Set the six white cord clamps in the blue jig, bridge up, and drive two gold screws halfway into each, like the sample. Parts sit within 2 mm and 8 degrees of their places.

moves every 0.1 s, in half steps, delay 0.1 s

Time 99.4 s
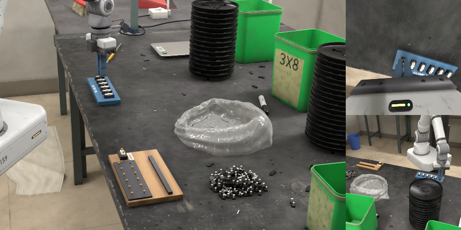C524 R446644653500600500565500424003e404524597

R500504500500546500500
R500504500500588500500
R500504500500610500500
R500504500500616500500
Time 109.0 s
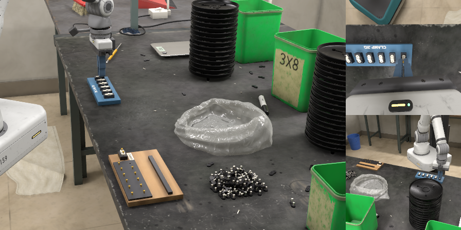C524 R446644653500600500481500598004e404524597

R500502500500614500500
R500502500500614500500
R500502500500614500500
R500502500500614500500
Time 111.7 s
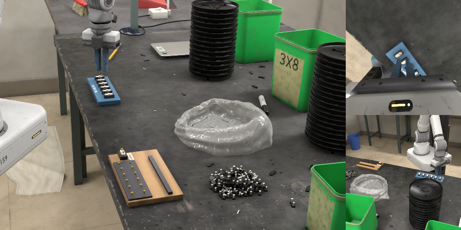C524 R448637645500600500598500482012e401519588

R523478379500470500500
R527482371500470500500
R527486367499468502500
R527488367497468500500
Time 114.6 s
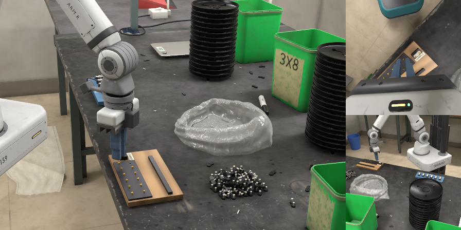C524 R475642512500600500541500591012e413520539

R500516500
R500514500
R500510500
R500508500
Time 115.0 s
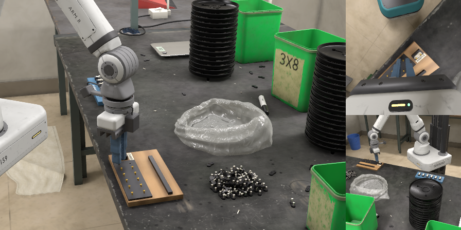C524 R475645512500600500541500591012e415521539

R500504500
R500502500500500500497
hold
R500500500
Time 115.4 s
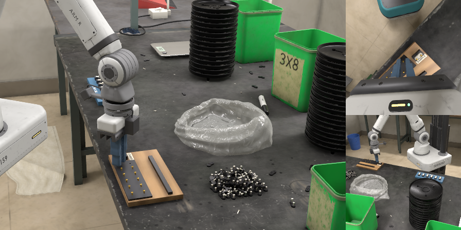C524 R475646512500600500541500591011e415521538

hold
R500500500500500500497
hold
hold
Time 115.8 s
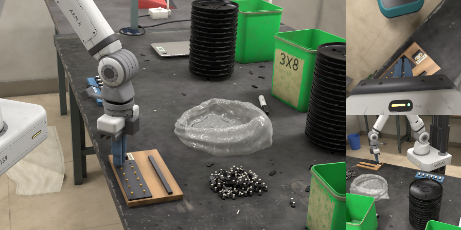C524 R475646512500600500541500591004e415521538

hold
hold
R500500500500500500509
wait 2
R500500500500500500509
R500500500500500500509
R500500500500500500509
R500500500500500500509
R500500500500500500509
hold
R500492500500500500505
R500480500
R497466508500482500500
R494454524500448500500
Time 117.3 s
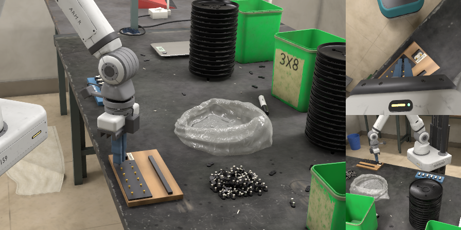C524 R475643512500600500540500592004e413520540

R488450549500422500500
R481454577500414500500
R477464598500412500500
R475470614502412501500
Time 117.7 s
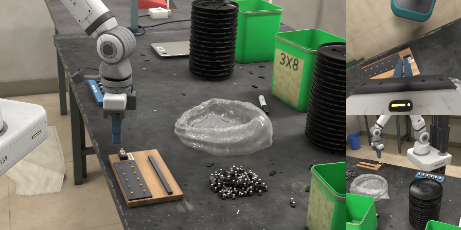C524 R472633524500600499485501599004e403515548

R471476622502414501500
R470480624503414500500
R470484626503414500500
R470488626502412501500
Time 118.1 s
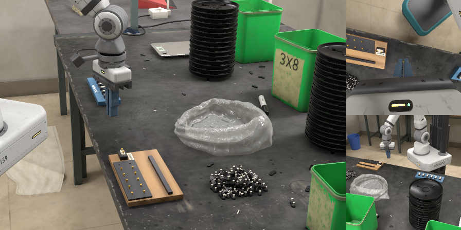C524 R466629550500600500429501570004e392512556

R472492628502412501500
R470494626502414501500
R470496626502414501500
R470498626502414501500
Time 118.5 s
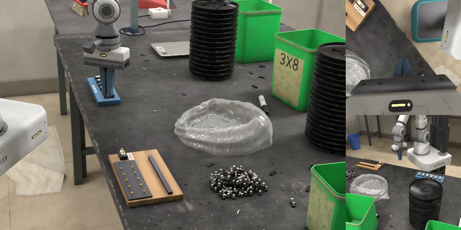C524 R460627577500600499401500514004e388511561

R472502628502414501500
R472502628503412500500
R472504628504412501500
R472508628502414501500
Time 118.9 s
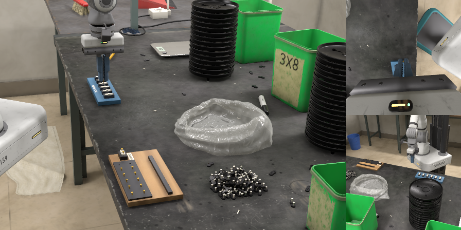C524 R453627603501600499412500452004e390512567

R473512626502414501500
R474514622502414501500
R477514611502414501500
R478518600502414501500
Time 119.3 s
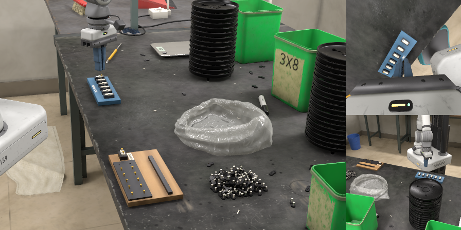C524 R448629629500600499458499409004e395515579

R480520588502412501500
R485522575502412501500
R489524560502414501500
R490524545502414501500
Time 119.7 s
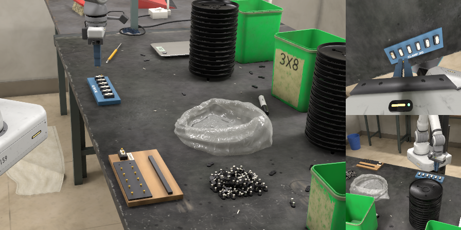C524 R444633646500600499521499402004e399519589

R492522529502424501500
R498520516502444501500
R499514507500468500500
R499506502
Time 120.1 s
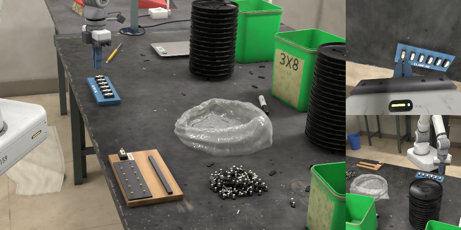C524 R443638652500600500564500423004e400521594

hold
hold
hold
R500506500500500500490
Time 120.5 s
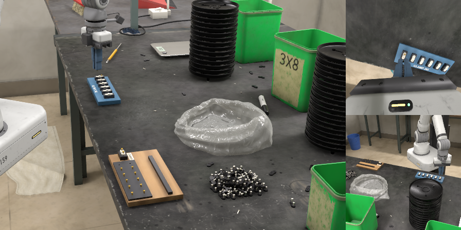C524 R442638652500600500566500425004e400521594

R500512500
R500514500
R498512499
R498510499
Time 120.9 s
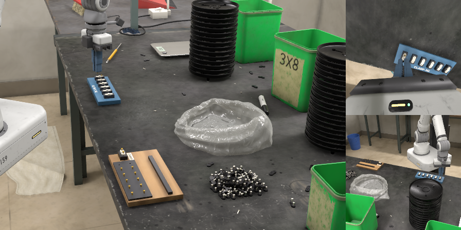C524 R442641652500600500566500425004e401522595

R500510500
R502508501
R500506500
hold
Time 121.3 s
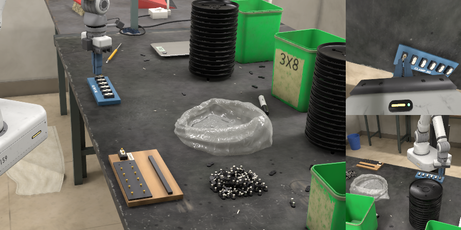C524 R442643652500600500566500425004e402522596

R500502500
R500502500
R500504500
hold
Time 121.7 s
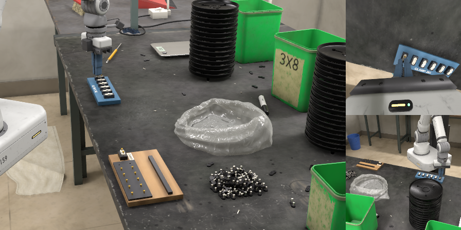C524 R442643652500600500566500425004e402523596

hold
R501504498500546500500
R501504498500592500500
R500504500500612500500
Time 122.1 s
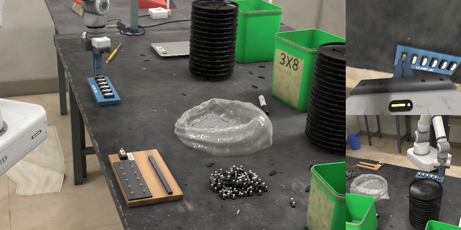C524 R442643652500600500539500408004e402523596

R500504500500614500500
R500504500498616499500
R500504500498616499500
R500504500500616500500
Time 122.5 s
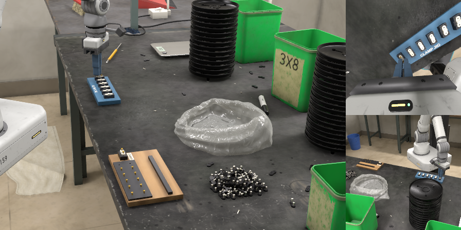C524 R442643652500600500459500409004e402523596

R500504500500616500500
R500504500500616500500
R500504500498614499500
R500504500498614499500
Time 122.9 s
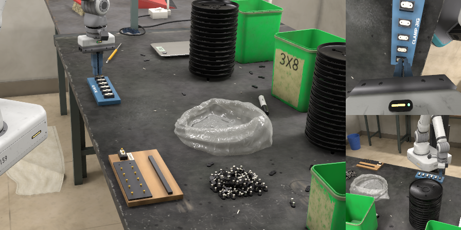C524 R442643652500600500405500469004e402522596

R500504500500616500500
R500504500500616500500
R500504500500616500500
R500504500498616499500
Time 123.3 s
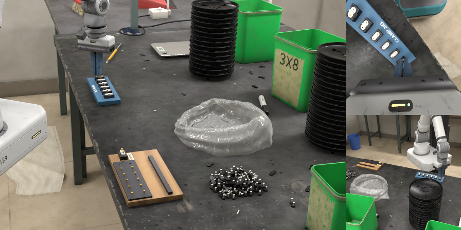C524 R442643652500600500413500550004e402523596

R500504500500614500500
R500504500500614500500
R500504500500616500500
R500504500498616499500
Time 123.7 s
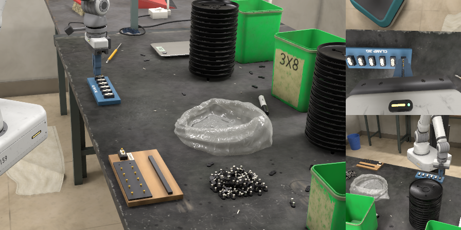C524 R442643652500600500479500598004e402523596

R500504500498616499500
R500504500500616500500
R500504500501616498500
R501504498500616500500
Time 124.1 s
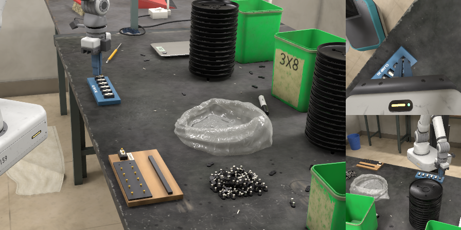C524 R442643652500600500558500581004e402522596

R501504498498614499500
R501504498498614499500
R500504500498616499500
R500504500500616500500
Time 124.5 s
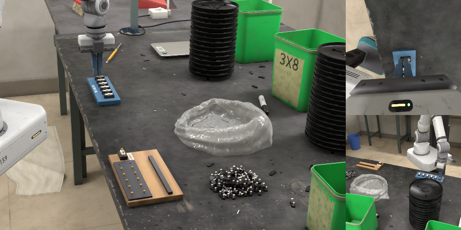C524 R442643652500600500599500511004e402523596

R500504500500608500500
R500504500500570500500
hold
hold
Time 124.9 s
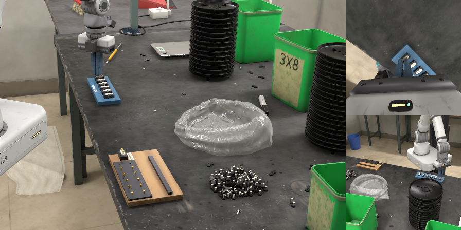C524 R442643652500600500592500461004e402523596

hold
R500502500
R500500500
hold
R500498500500500500510
R500498500500500500506
hold
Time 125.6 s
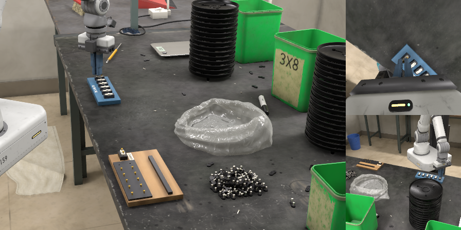C524 R442643652500600500592500461009e402522596

hold
R500500500500492500500
R500500500500452500500
R500500500500408500500
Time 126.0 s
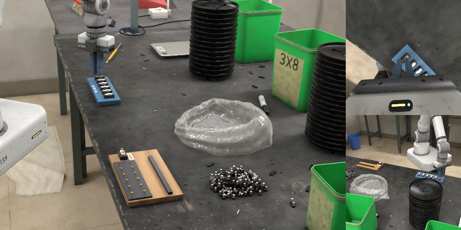C524 R442643652500600500597500474009e402522596

R500500500500384500500
R500500500500380500500
R500500500500380500500
R500500500500380500500
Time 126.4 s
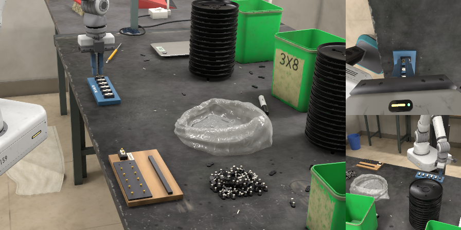C524 R442643652501600500583500556009e402522596

R501500498500378503500
R501500498500378503500
R500500500500380500500
R499498502500380500500
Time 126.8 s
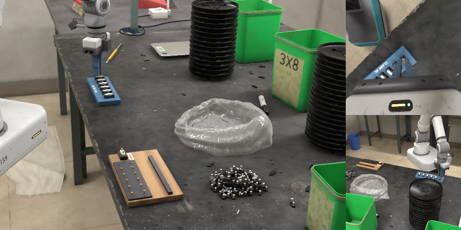C524 R442643652500600500509500600009e402522596

R500498500500380500500
R501500498500380500500
R500500500500378500500
R499500502499378502500
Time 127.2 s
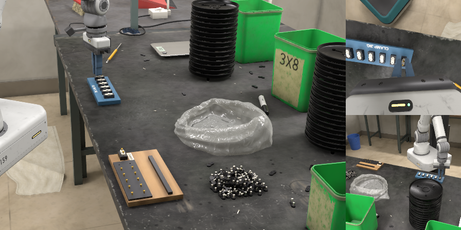C524 R442643652501600500428500570009e402522596

R500500500499380502500
R500500500502380501500
R500500500502378501500
R500500500500378500500
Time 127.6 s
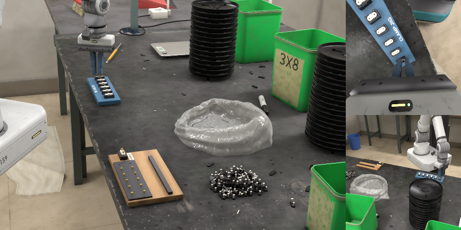C524 R442643652500600500401500489009e402522596

R500500500500380500500
R498500499500388500500
R500500500500428500500
R500498500500472500500
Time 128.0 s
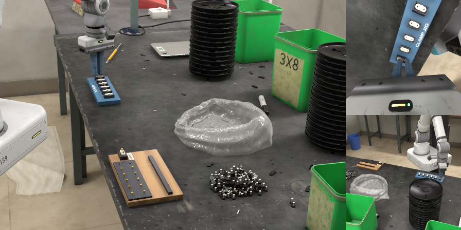C524 R442643652500600500434500425009e402522596

hold
hold
R500500500500452500500
R500500500500402500500
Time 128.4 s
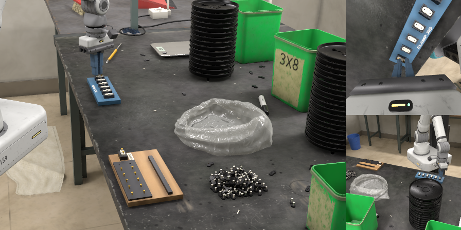C524 R442643652500600500446500416009e402522596

R500500500500382500500
R500502500500380500500
R500502500502380501500
R500500500502386501500
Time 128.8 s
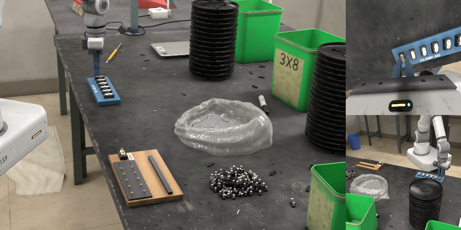C524 R442643652500600500530500405009e402522596

R500500500500416500500
R500500500500452500500
R500500500500480500500
hold
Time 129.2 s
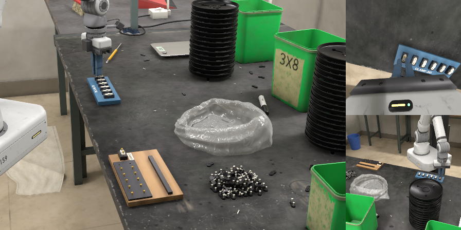C524 R442643652500600500566500425009e402522596

hold
R500500500500500500491
hold
hold
hold
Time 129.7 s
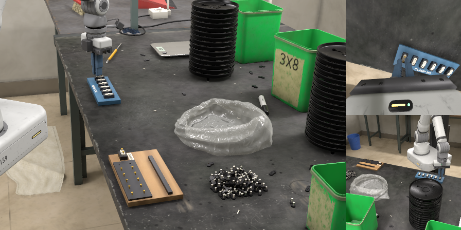C524 R442643652500600500567500425004e402522596

hold
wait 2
R500502500
R500504500500508500500
R500504500500548500500
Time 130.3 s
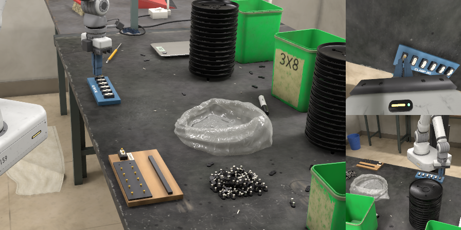C524 R442643652500600500565500424004e402522596

R500504500500588500500
R500504500500610500500
R500504500500614500500
R500504500500616500500
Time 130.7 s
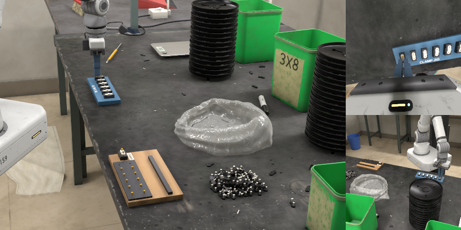C524 R442643652500600500499500400004e402523596

R500504500500616500500
R500504500500616500500
R500504500498616499500
R500504500498616499500
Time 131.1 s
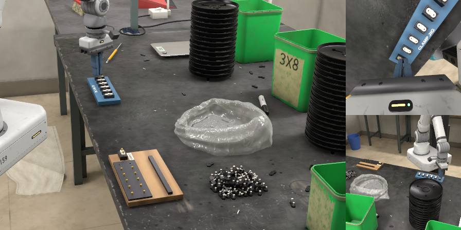C524 R442643652500600500425500434004e402523596

R500504500500616500500
R501504498500614500500
R501504498500614500500
R501504498500616500500
